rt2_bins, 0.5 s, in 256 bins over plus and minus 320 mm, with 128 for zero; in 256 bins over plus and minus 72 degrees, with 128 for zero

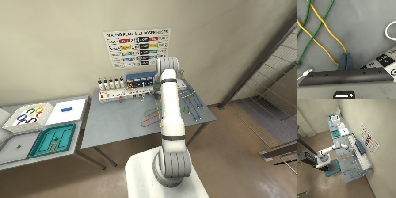R 644 -153 12, 0 0 -100, 64 77 0, 3. Base. Head -17 47. Camera -1 127 747, 65 -20 -73, -29 -96 0

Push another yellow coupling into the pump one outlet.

0 126 128 144 128 128 128 255 128 128 128 128 128
